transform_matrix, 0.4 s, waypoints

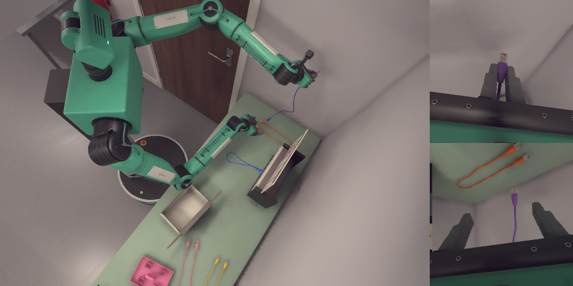R 716 -2 173, 70 26 -67, -35 94 0, 90. L 900 74 521, 81 32 -50, 36 -93 0, 13. Base. Camera 390 -557 1396, 6 35 -93, 100 -7 4
right matrix: -0.625 -0.349 0.698 0.716 -0.231 0.937 0.262 -0.002 -0.746 0.003 -0.666 0.173; gripper: 0.090
left matrix: 0.468 0.361 0.806 0.900 0.177 -0.932 0.315 0.074 0.866 -0.005 -0.500 0.521; gripper: 0.013
base: 0.000 0.000 0.000

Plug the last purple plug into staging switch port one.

right matrix: -0.625 -0.349 0.698 0.716 -0.231 0.937 0.262 -0.002 -0.745 0.002 -0.667 0.173
left matrix: 0.468 0.361 0.806 0.900 0.177 -0.932 0.315 0.074 0.866 -0.004 -0.501 0.521; gripper: 0.000
